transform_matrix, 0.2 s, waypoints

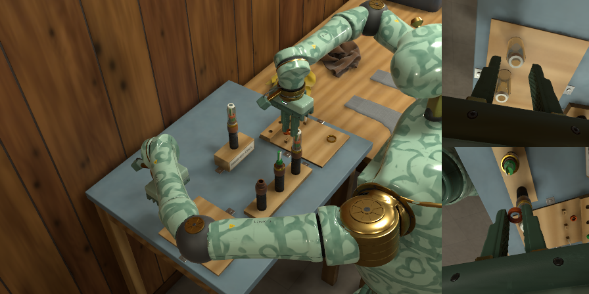R 415 -44 214, 0 -1 -100, 100 -10 0, 17. L 569 275 90, 0 0 -100, -2 -100 0, 36. Base. Camera -117 784 1097, 50 -52 -69, -77 -63 -8
right matrix: 0.097 0.995 0.003 0.415 0.995 -0.097 -0.007 -0.044 -0.007 0.004 -1.000 0.214; gripper: 0.017
left matrix: 1.000 -0.020 -0.001 0.569 -0.020 -1.000 -0.001 0.275 -0.001 0.001 -1.000 0.090; gripper: 0.036
base: 0.000 0.000 0.000

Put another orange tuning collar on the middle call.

right matrix: 0.019 1.000 0.005 0.418 1.000 -0.019 0.002 -0.008 0.002 0.005 -1.000 0.198; gripper: 0.000
